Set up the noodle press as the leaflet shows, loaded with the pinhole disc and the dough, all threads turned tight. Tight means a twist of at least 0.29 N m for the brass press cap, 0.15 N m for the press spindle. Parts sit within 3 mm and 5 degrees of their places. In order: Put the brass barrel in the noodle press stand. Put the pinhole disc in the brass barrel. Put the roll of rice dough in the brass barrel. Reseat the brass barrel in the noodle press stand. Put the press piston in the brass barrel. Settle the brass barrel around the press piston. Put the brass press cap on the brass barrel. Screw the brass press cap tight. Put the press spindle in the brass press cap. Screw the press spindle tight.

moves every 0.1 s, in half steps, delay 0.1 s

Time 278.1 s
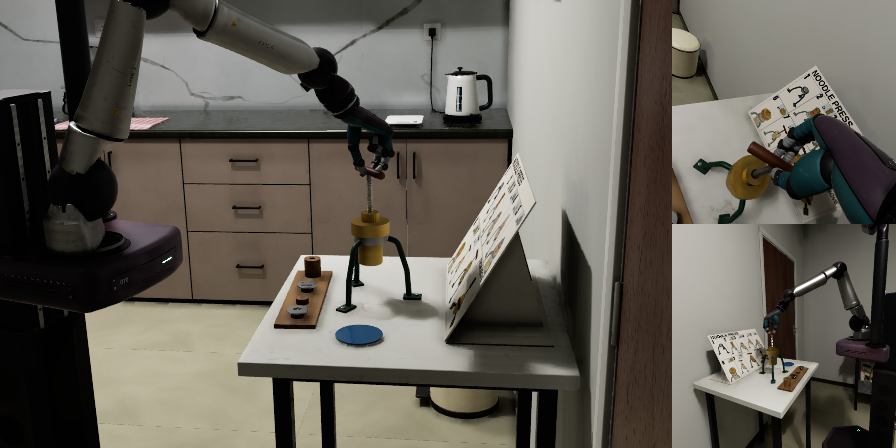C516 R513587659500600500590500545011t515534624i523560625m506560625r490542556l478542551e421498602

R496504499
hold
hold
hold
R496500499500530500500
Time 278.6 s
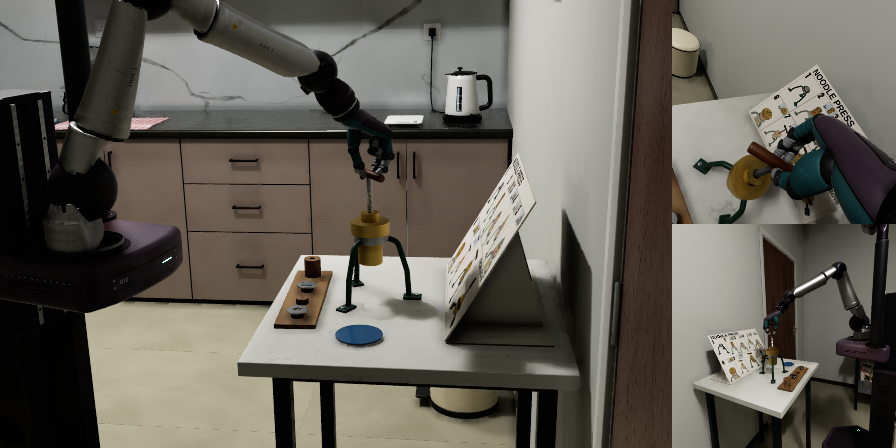C516 R513588659500600500590499545011t515534624i523559625m506560625r490542556l478542551e422498602

R496502499500562500500
R496500499500586500500
R498500499498594499500e481506578
R498498499498596499500
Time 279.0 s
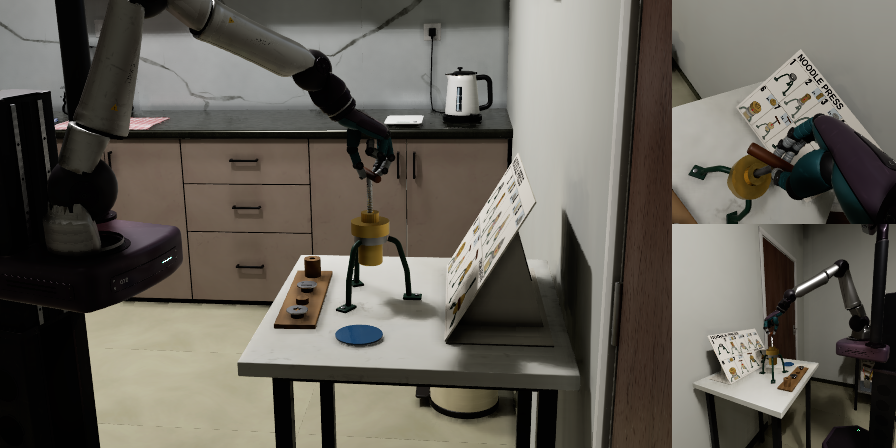C516 R513588659500600501598500519011t514534624i523559625m506560625r490542556l478542551e418497610

R498498499498592499500t503516495m499491496
R497498498498566499500
hold
R497498498
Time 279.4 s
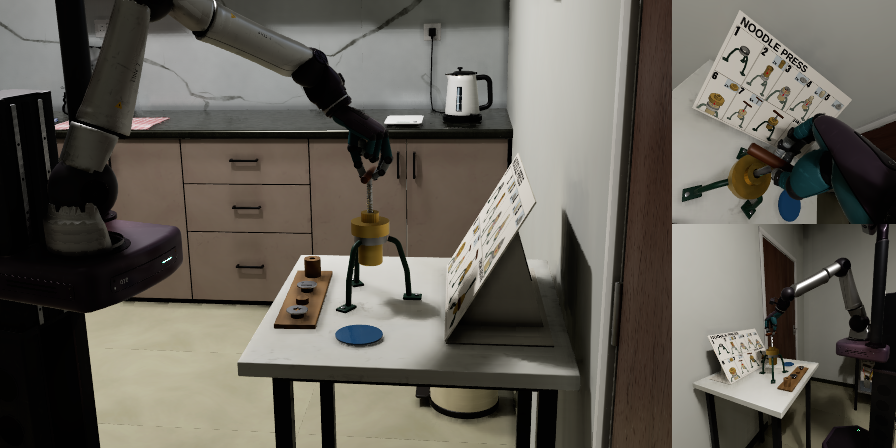C516 R513588659500600500595500468011t514534624i523559625m506560625r490542556l478542551e418500621

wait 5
R497500498
hold
hold
Rt501508498i500496499m500496498
Rt499500500i500499500m500500501
Rt500498500i500502500m500502500
Rt500496500i500504500m500504500
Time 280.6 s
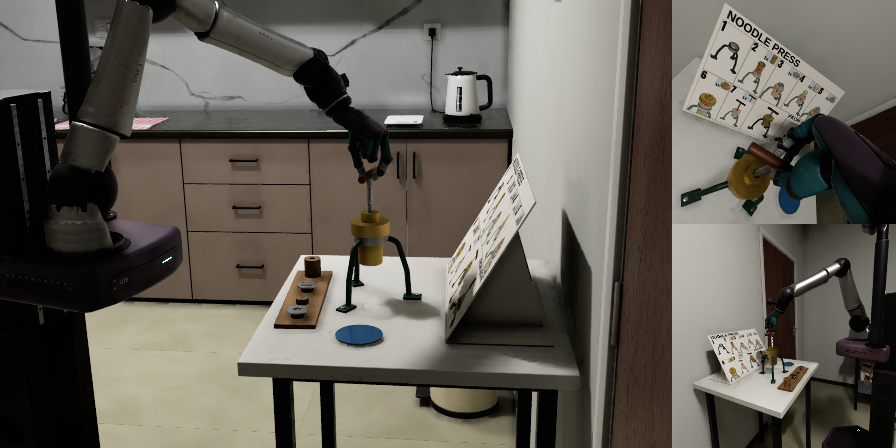C516 R513588659500600500593500463012t515533624i524560626m506561625r490542556l478542551e418500622

Rt500490500i500511500m500510500r500499502l500499501
Rt500478500i499518500m500519500r500497503l500499504
R497498500t500470500i500528500m500530500r500498506l500499503
Rt500476500i500525500m500523500l501499505
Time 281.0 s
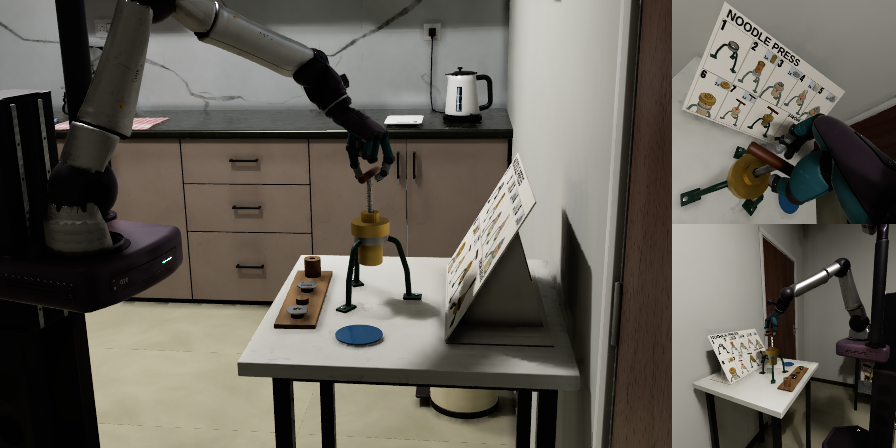C516 R513589659500600500593500463035t515522625i523571626m506572626r490541558l478541553e418500622

Rm500514499r500500503l501499504
Rr500500502l501499504
Rr500500502l500500502
Rr500500502l500500502
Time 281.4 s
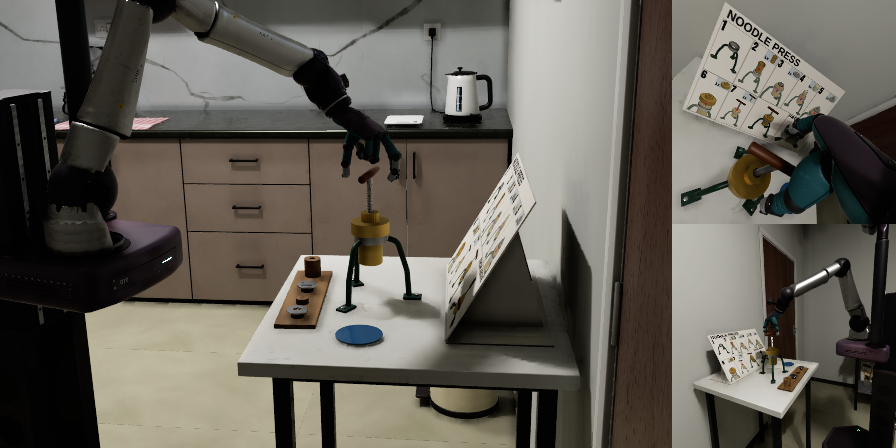C516 R513589659500600500593500463083t515498625i523596626m506596625r490540563l479539558e418500622

Rr500500502l500500501
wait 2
R513500510
R533500520
R553500525
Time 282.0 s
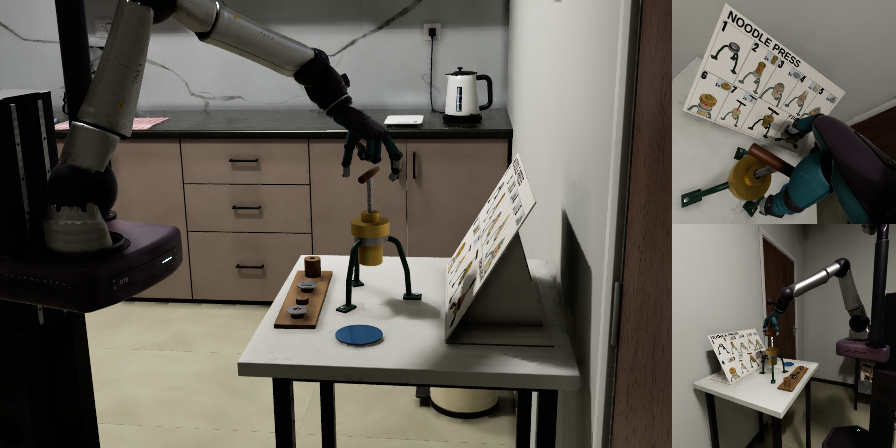C516 R514589660500600500593500463083t515497625i523596626m506596625r490540566l479539560e419500623

R568500519
R572500504
R569500485
R557500465
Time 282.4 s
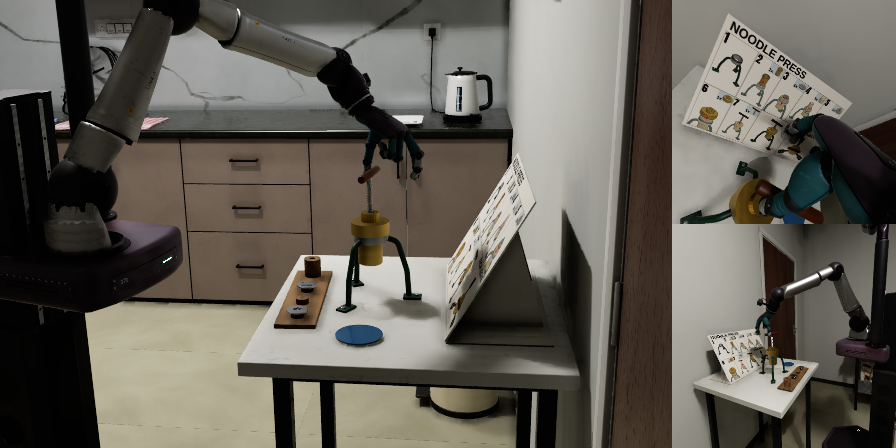C516 R526589663500600499593500463085t514496624i523596626m506596625r490540566l479539560e427505627

R545500447t501501500
R522500434t501502500
R500500430
R471500435
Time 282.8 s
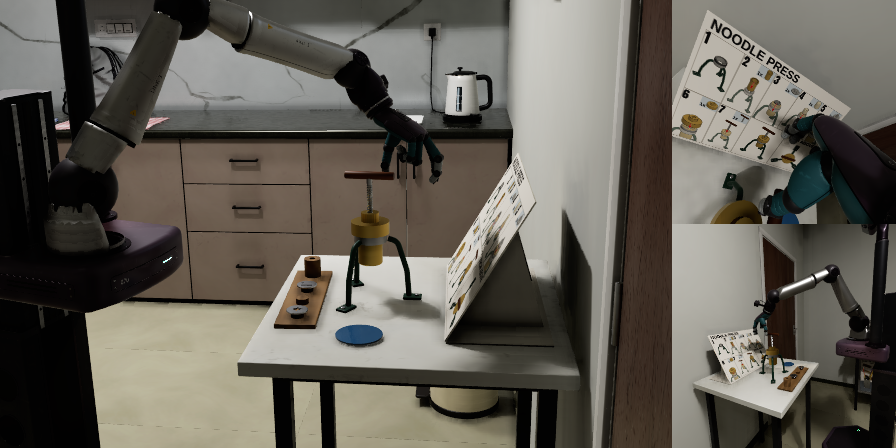C516 R533590654500600500593500463084t516497624i523596626m506596625r490540566l479539560e432507625

R453500447t499501500
R437500467t498500500
R428500488
R431500515t498499500
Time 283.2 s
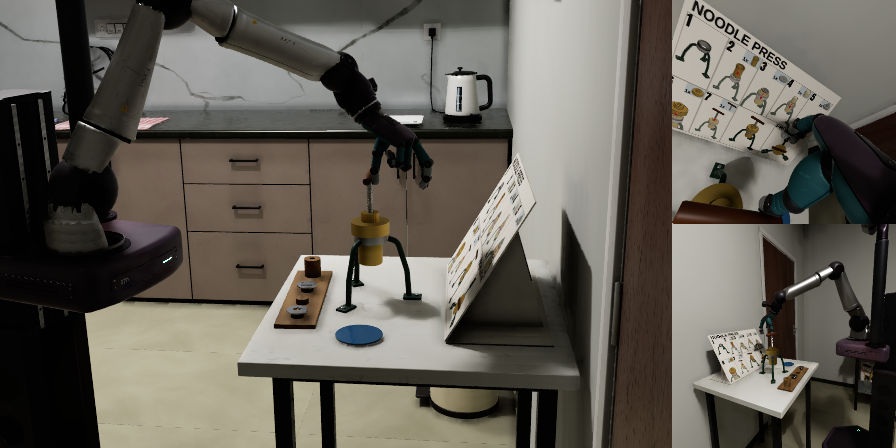C516 R526590646500600500593500463082t516499625i523596626m506596625r490540566l479539560e426503620

R439500537t498498500
R458500556t498497500
R478502566
R505502566t501498499
